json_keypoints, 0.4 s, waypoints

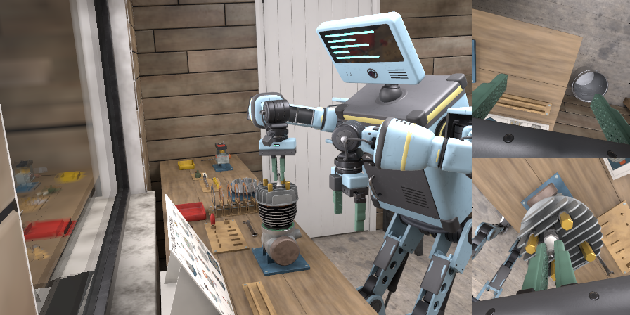R 481 -121 295, 0 0 -100, 73 -68 0, 10. L 507 207 263, 0 -1 -100, 34 94 -1, 110. Base. Camera 1253 959 672, -49 -84 -23, -86 51 -6
{"right": {"points": [481.6, -121.3, 415.1, 470.4, -110.8, 295.1, 492.2, -131.3, 295.0]}, "left": {"points": [507.0, 208.8, 383.4, 528.9, 268.6, 262.7, 485.1, 146.2, 264.1]}, "base": [0.0, 0.0, 0.000]}

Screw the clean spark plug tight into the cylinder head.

{"right": {"points": [481.3, -121.4, 415.1, 477.6, -111.8, 295.1, 484.8, -130.4, 295.1]}, "left": {"points": [506.8, 209.0, 383.7, 528.8, 268.8, 263.0, 485.0, 146.4, 264.3]}, "base": [0.1, 0.1, 0.000]}
